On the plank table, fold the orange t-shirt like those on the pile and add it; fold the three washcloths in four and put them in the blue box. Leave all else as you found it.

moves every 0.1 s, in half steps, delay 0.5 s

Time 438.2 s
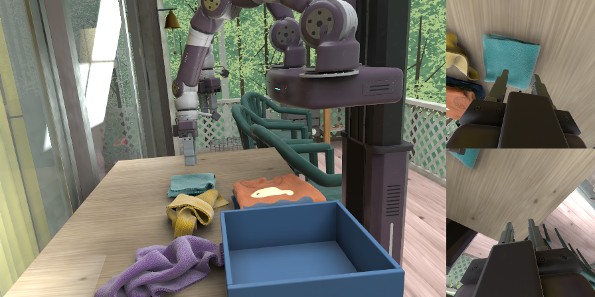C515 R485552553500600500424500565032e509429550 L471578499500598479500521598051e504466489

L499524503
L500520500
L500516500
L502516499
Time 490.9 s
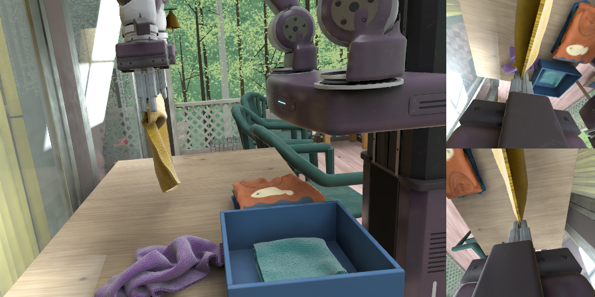C515 R459525476500600500400500492004e508418478 L463524419502598482600500509004e510425406

R499502494491468501500 L511516503503500501500
R499500494491468501500 L509518504503500501500
R499500494493468500500 L509518504504500502500
R499502494493468500500 L509516504
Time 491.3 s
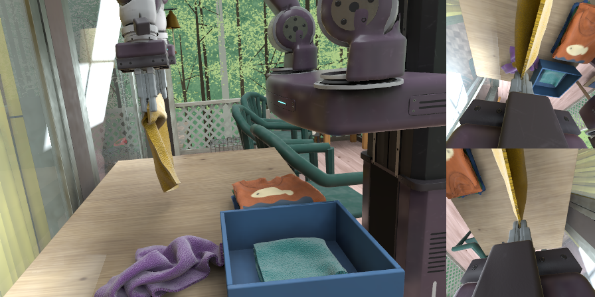C515 R459525476500600500400500491004e508418478 L463524419502598482600500509004e510425406

R500502493490468499500 L509516504503500501500
R500500493490468499500 L509516504504500500500
R499500494491466501500 L510516505
R499502494491468501500 L511516503503500501500
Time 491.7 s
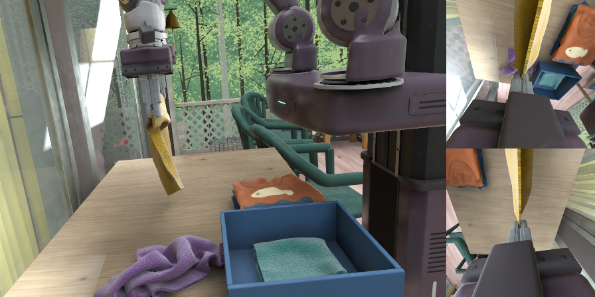C515 R458525475500600494405498468004e508419479 L465528420502599484600500508004e510425407

R499502494493468500500 L511518503504500502500
R499500494493468500500 L509518504504500502500
R500500493491468501500 L509516504503500501500
R500502493490468499500 L509516504503500501500
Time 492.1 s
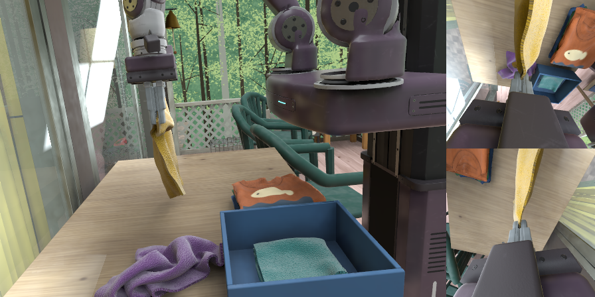C515 R457525473503599488416496446004e506420480 L467531421501599487600500508004e510426407

R499502494492468498500 L510516505503500501500
R499500494493470500500 L509516504503500501500
R500500496496482500500 L506510501503500501500
R502502499498494501500
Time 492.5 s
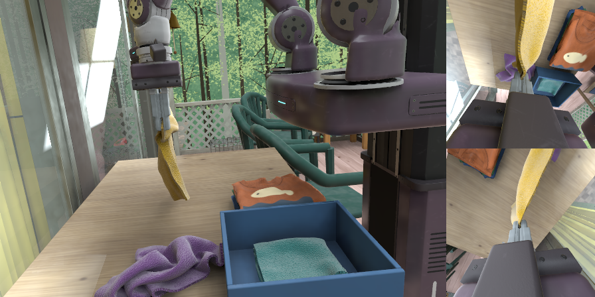C515 R457525472507598484431493428004e504421480 L468535422501599489600500508004e509426408

hold
hold
R502500499
hold
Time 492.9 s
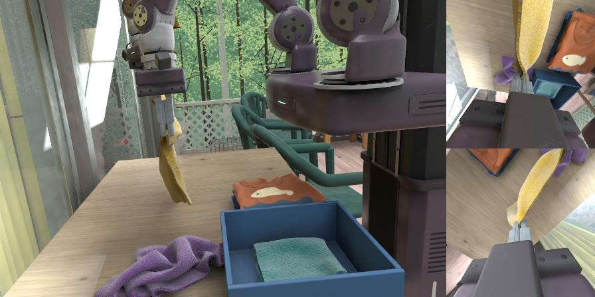C515 R456525471512597480449489415004e501422481 L470538423501600491600500508004e508427409

hold
hold
hold
hold
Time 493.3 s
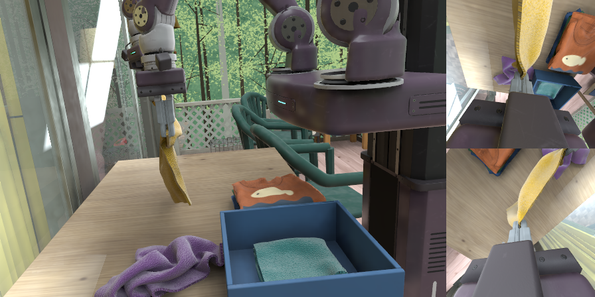C515 R456525471511597480450488414004e501423481 L470538423501600491600500508004e508427408

R506502499503512501500 L502500496
R512502497507526500500 L502498496
R515500498509530499500 L503496493
R513500499509532499500 L503496493
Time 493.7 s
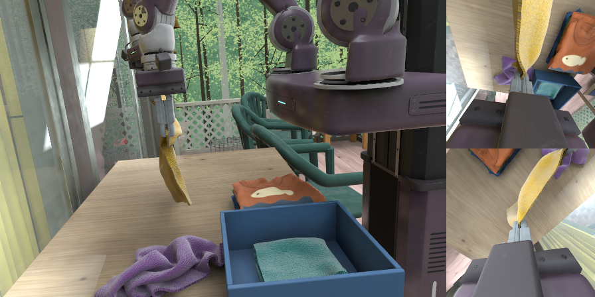C515 R456525471511597480450488414004e501423481 L470538423501600491600500508004e508427408

R513502499509532499500 L503496493
R513500499507532500500 L501496494
R515500498507532500500 L501498494
R515500498509534499500 L503498493
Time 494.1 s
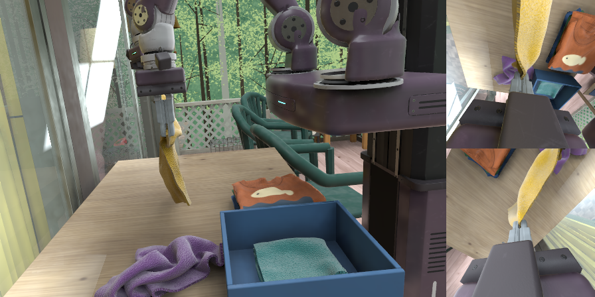C515 R458525471509598482440491421004e503422480 L470538423501600491600500508004e508427408

R512502497509532499500 L503496493
R512502497509532499500 L501496494
R513500499510532501500 L501496494
R513500499508532502500 L501498494
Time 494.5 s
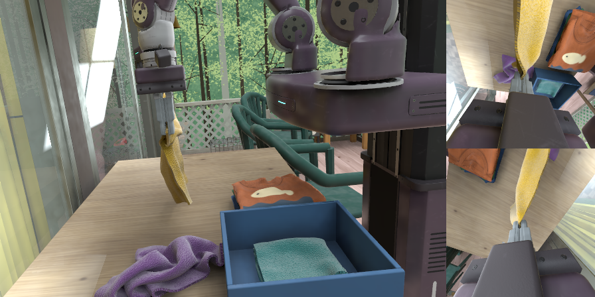C515 R460525470505599486422495437004e506419479 L470537421501600491600500508004e509426407

R513500499507532500500 L503498493
R513502499509532499500 L503496493
R513502499509532499500 L501496494
R512500497507530500500 L501498494
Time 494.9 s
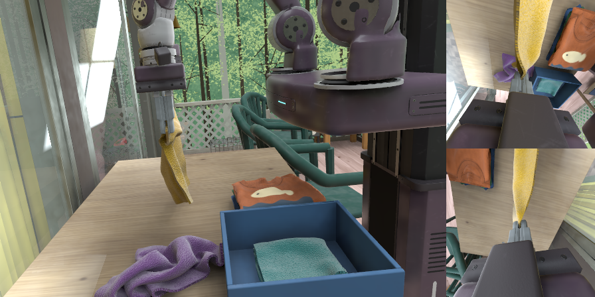C515 R463525470502600492409499458004e509418478 L471536420501600491600500508004e510425406

R509500499504520500500 L502498496
R504502500
hold
hold
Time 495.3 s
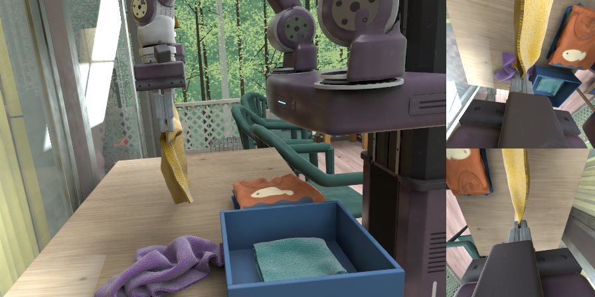C515 R465525470500600498402500480004e512417476 L471535419501600491600500508004e510425405

hold
L502502499 B500499500
B498493500
B496483500
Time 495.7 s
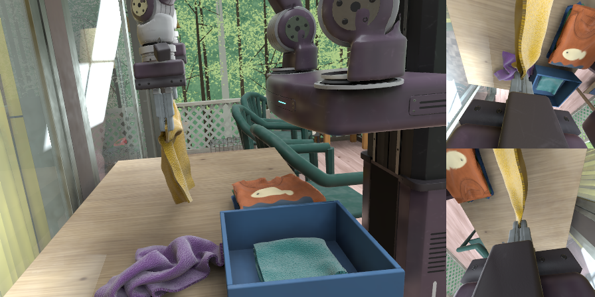C515 R467525470500600500400500492004e513416475 L471534418501600491600500508004e511424405

B493470500
B490459500
B488449500
B486443501
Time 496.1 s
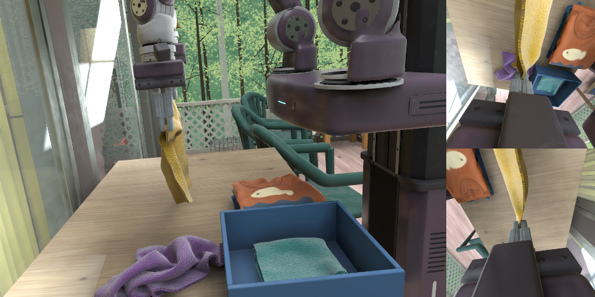C515 R467525470501600500400501492004e513416475 L471534418501600491600500508004e511424405

B485440501
B485439500
B486440500
B487445500
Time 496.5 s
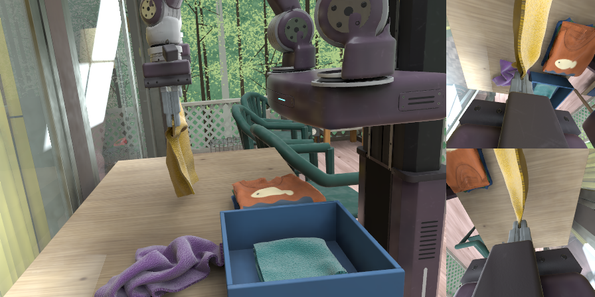C515 R469525484501600500400501492004e515416487 L473534433501600492600500508004e513424417

B489453500
B491463500
B494474500
B497486500
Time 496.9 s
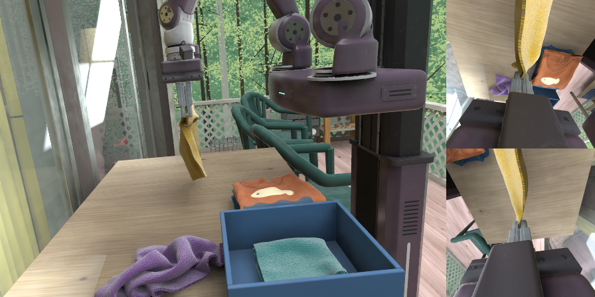C515 R473525511500600500400500492004e519416513 L477534460501600491600500508004e517424443

hold
hold
hold
hold
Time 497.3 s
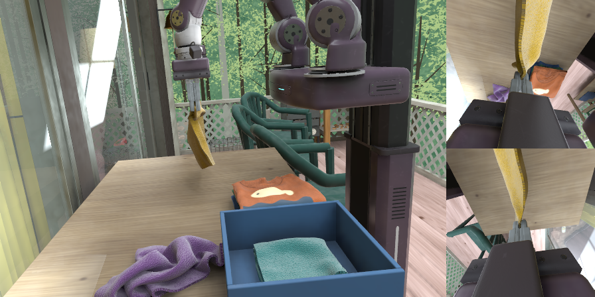C515 R476525531500600500400500492004e522416535 L480534480501600491600500508004e520424464

hold
hold
hold
hold
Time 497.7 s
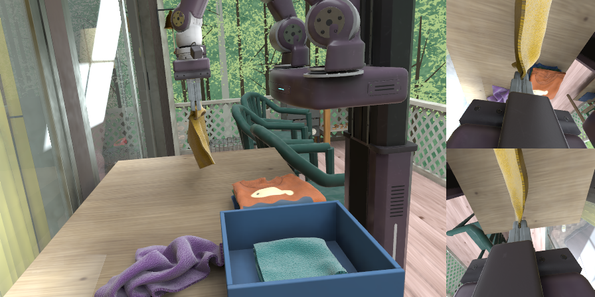C515 R476525532501600500400501491004e523416538 L480534481501600491600500508004e520424468

hold
hold
hold
hold
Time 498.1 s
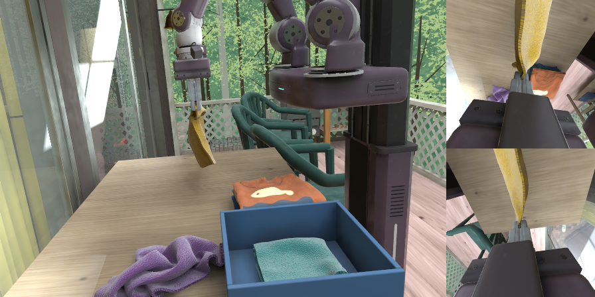C515 R476525532501600500400500491004e523416538 L481534481501600491600500508004e520424468

R491516501 L493514500
R483532503 L482528502
R479538504 L477532500
R478536502 L477532500
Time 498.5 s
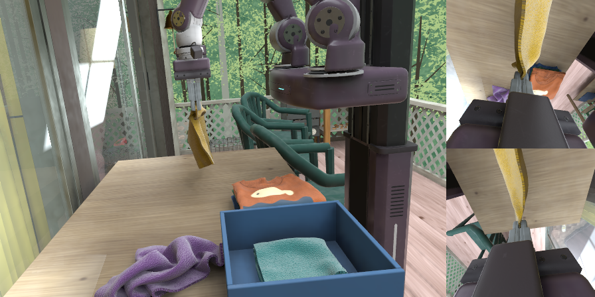C515 R476525532500600500400500491004e523416538 L481534481501600491600500508004e520424468

R480536503 L479532501
R480536503 L481532500
R475538501 L477532500500500500500
R474540500500502500500 L473534498
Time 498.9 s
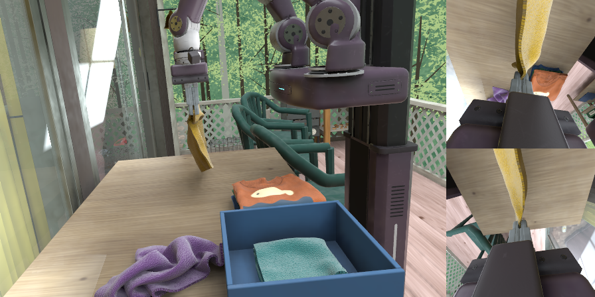C515 R474529533501600500400501491004e519418538 L478538481501600491600500508004e518426469

R473540498501502497500 L472534496501500497500
R473538498 L474534495
R473540498501500497500 L475534497501500497500
R474540500 L475534497
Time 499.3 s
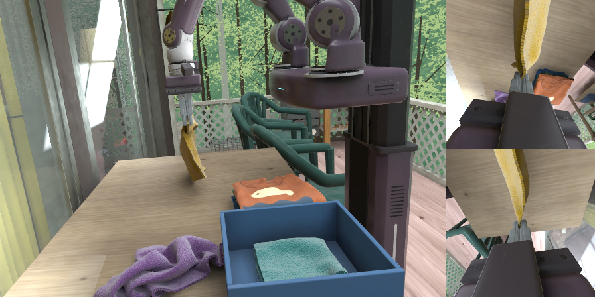C515 R469537533501600500400501491004e511423538 L473545481501600491600500508004e512432470

R474540500501500497500 L473536498502500499500
R473540498 L475536497501500497500
R477538498 L476532496
R480534498499502498500 L479528496
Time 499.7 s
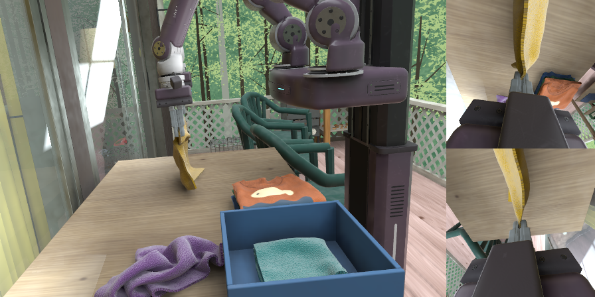C515 R462546533503600500400503492004e502431537 L467552481504600491600497508004e505439471

R483534499501502497500 L482526497502500499500
R483534499501500497500 L482528497501500497500
R480534498 L482528497501498497500
R480534498499500498500 L482528497
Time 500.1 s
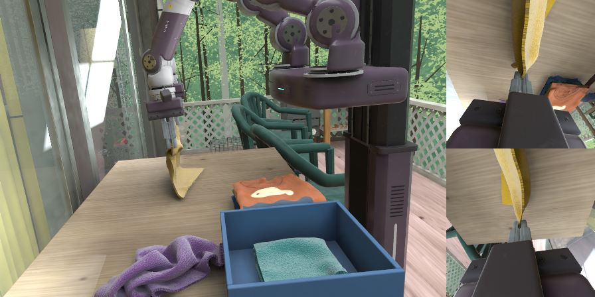C515 R456555533505600501400505492004e494439537 L461560480507599491600494508004e499448471

R482534497501500497500 L482528497501500497500
R482534497 L483528496
R480534498 L482528497
R483534499501502497500 L482528497499500498500
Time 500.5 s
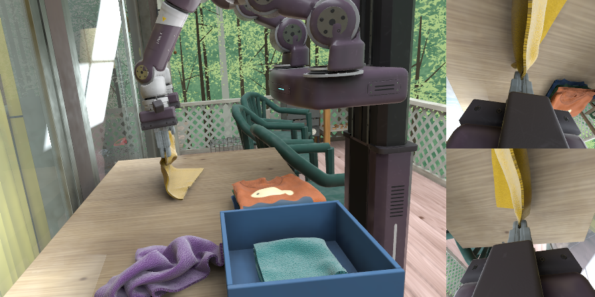C515 R452562533508600501401508492004e488447536 L456566479508599492599492508004e494455470

R486532499 L486528497501500497500
R488532500500500500500 L489530497
R490532499 L490528499501500502500
R490532499 L491528501
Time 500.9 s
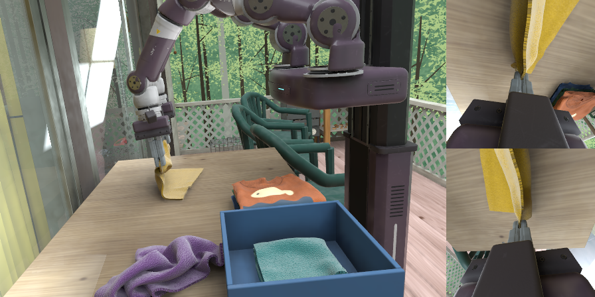C515 R447570532509600501401509492004e484456536 L451572479510599492599491509004e491463470

R490530499 L490530499503500501500
R490532499 L490530499
R490532499 L492528498
R493530500 L492526498
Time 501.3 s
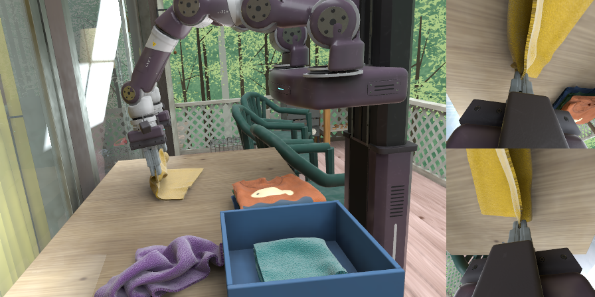C515 R444577532511599501401511492004e480464536 L448578478512599492599489508004e488471470

R496518500 L496518498
hold
hold
L503500501
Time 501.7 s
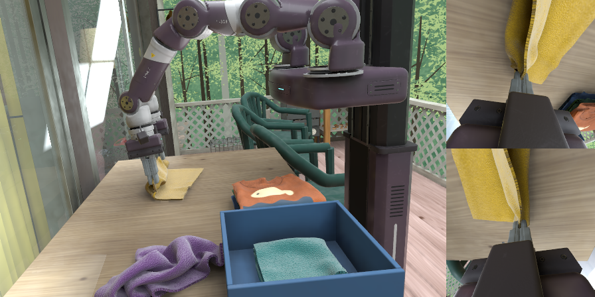C515 R441584532511599501401511492004e478471536 L446584478511599493599489508004e487478469

hold
L502502499500498500510
L502502499500498500503
hold
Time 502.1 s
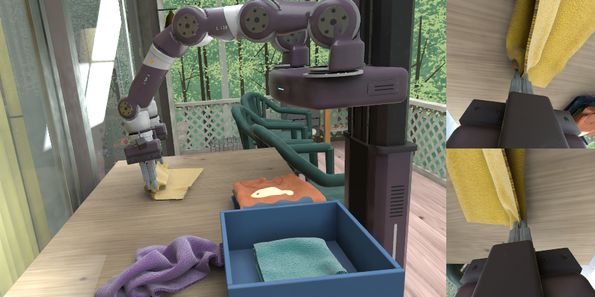C515 R440587532510599501401510492004e478475536 L444587478511599493599490508004e486482469

L501500502500500500504
L503500501500502500509
L502500499
hold
L501500494
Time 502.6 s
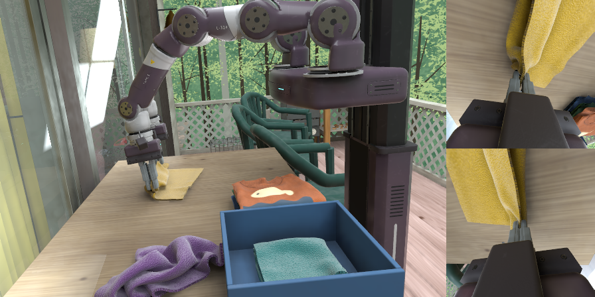C515 R440587532510599501401510492004e478475536 L444587478511599494599490509006e486482469

L503500489
L504500488
L504500491
L501500494
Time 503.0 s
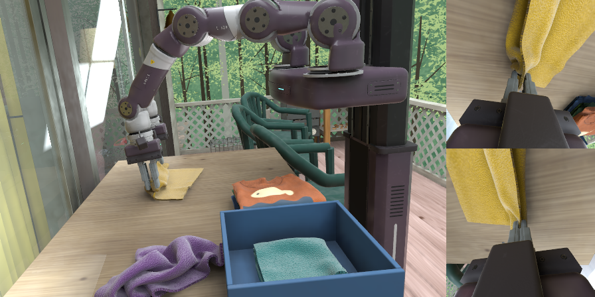C515 R440587532510599501401510492004e478475536 L445587478511599493599490508015e487482469

hold
hold
hold
L502500499501500502495
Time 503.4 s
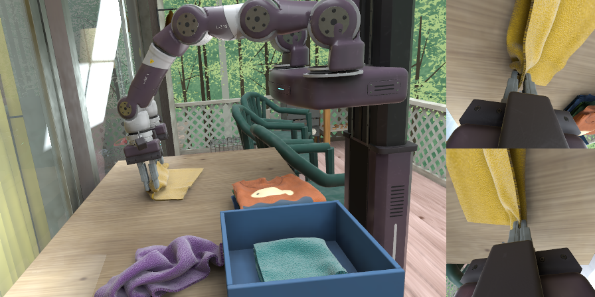C515 R440587532510599501401510492004e478475536 L445587476511599493599490508015e486482468

hold
hold
hold
L503502501500500500497
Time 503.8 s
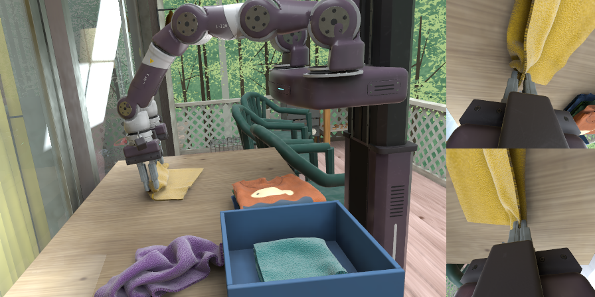C515 R440587532510599501401510492004e478475536 L445587476511599493599490508015e486482468

hold
L502500499500500500504
L502500499500500500497
L502500499500500500497
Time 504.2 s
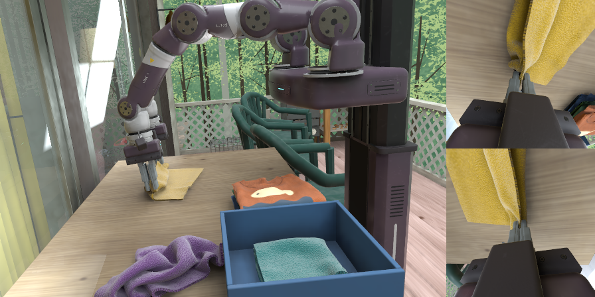C515 R440587532510599501401510492004e478475536 L445587476510599494599490508010e486481467

L503502501500500500504
hold
L500500500500500500495
hold
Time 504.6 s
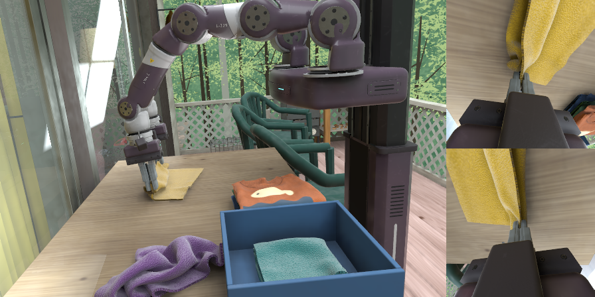C515 R440587532510599501401510492004e478475536 L445587476511599494599490508006e486481467

hold
hold
hold
hold
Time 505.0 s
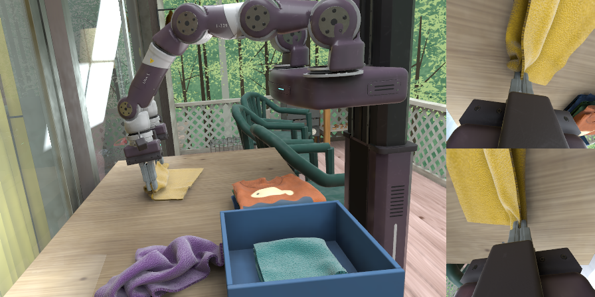C515 R440587532510599501401510492004e478475536 L445587476511599494599490508004e486481467

hold
hold
R504482500 L506482501499500503500
R509464499499500503500 L508464502498500504500
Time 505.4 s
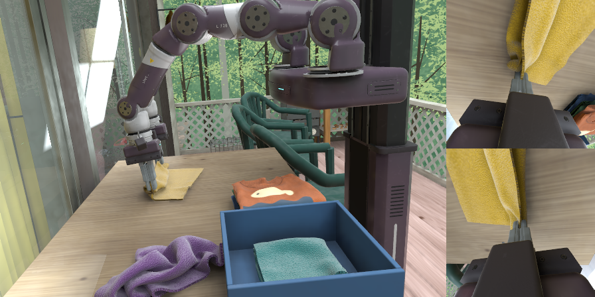C515 R440587532510599501401510492004e478475536 L445587476511599494599490508003e486481467

R510456501499500506500 L510456501498500504500
R510456501 L510456501498500504500
R509454499499500503500 L507452500497500502500
R509454499500500504500 L507452500497500502500
R508450502500500504500 L507450500498500504500
R508450502499500503500 L507448500499500506500
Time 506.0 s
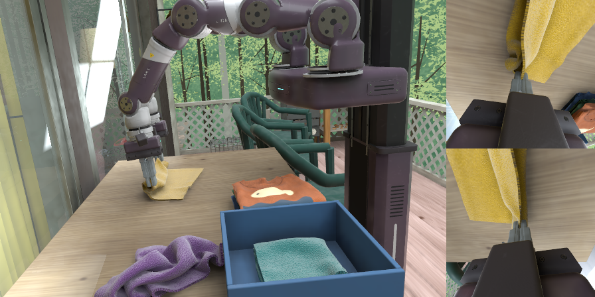C515 R440583532509600501401509492004e478471536 L445583476509599493599492508003e487476468

R507450500499502503500 L507450500499500506500
R507450500500502504500 L507450500498500504500
R507450500500500504500 L507450500498500504500
R507450500499500503500 L507448500498500504500
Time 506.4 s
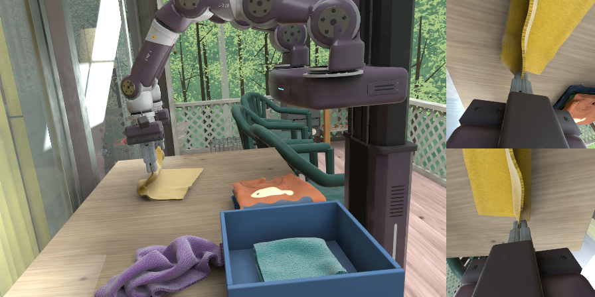C515 R442573532505600500400505492004e482460536 L447572476506599491599494508003e490466468

R506446501499500503500 L504446500499500503500
R503442501500500504500 L503442501500500504500
R503440501500500504500 L502440499499500506500
R503440501499500506500 L502438499499500506500
